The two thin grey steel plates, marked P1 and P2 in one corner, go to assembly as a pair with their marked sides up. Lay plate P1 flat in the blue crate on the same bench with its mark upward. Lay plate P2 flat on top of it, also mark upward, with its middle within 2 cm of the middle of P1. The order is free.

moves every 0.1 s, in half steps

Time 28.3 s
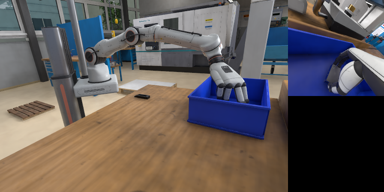C520 R586581411501600498520498402074t520519677i534614678m509615678r486560580l469559572e485502494

hold
hold
R498506501t503530495i499485498m500486497
Rt501514499i500493500m500493499
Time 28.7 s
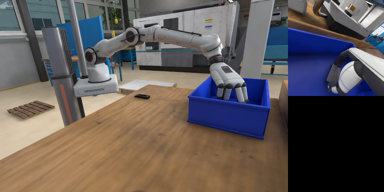C520 R586581411501600498520498402074t521520677i533614678m509615678r485561579l469559572e485502494

Rt500499500i500501500m500500501
Rt500499500m500501500
Rt500499500i500502500m500502500
Rt500499500i500502500m500502499
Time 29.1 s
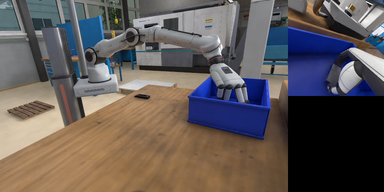C520 R586582411500600498520498402078t520517677i533616678m509617678r485561579l469559572e485503494

Rt500497500i500504500m500504500
Rt501492500i500506500m500506500r500498506l501498505
Rt501494500i500504500m500504500r500498505l500498504
Rt501497500r500497510l501497508
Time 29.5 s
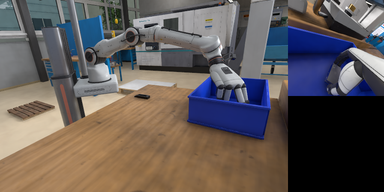C520 R586582411501600498520498402090t521511677i533622678m509622678r485559584l469558576e485502494

R498496501l500499505
R498486501r500500505l501500505
R498470501r500500503l501500502
R498452501r500500503l501500502
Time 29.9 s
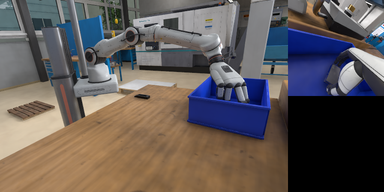C520 R586581411501600498520498402090t521511677i533622678m509622678r486558590l469557581e484501494

R498442501l500500502
R493430502r500500502l500500502
R486418505499500498500
R475410508495500495500l501499501
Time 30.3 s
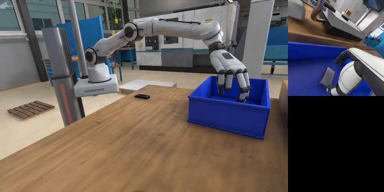C520 R585566411502600497519497402090t522511677i533622678m509622678r486557593l469556584e482495495

R464410511494500492500l501499501
R453418515493500488500
R446428517491500487500
R437436519488500484500
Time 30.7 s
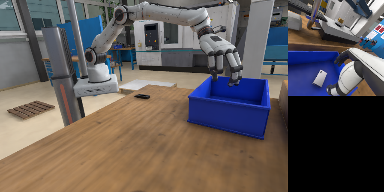C520 R576548413510599491519489402090t522511677i533622678m509622678r486557594l470555585e470471502

R432448522488500482500
R430460521488500484500
R439470519489500487500
R459484514494500490500
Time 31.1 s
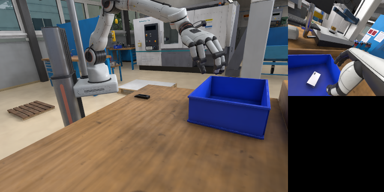C520 R563538417523595481517477404090t522511677i533622678m509622678r486557594l470555585e453454510

R480492507
hold
hold
hold
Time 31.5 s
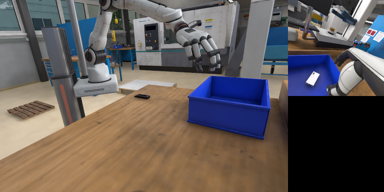C520 R561538417525595481517476404090t522511677i533622678m509622678r486557594l470555585e451453511

hold
hold
hold
hold
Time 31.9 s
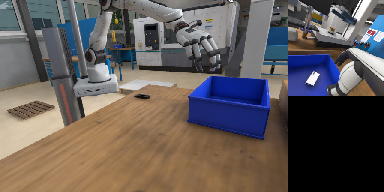C520 R561538417525595481517476404090t522511677i533622678m509622678r486557594l470555585e451453511

hold
hold
hold
hold
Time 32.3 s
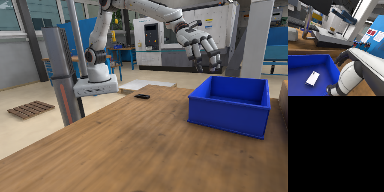C520 R561538417525595481517476404090t522511677i533622678m509622678r486557594l470555585e451453511

done
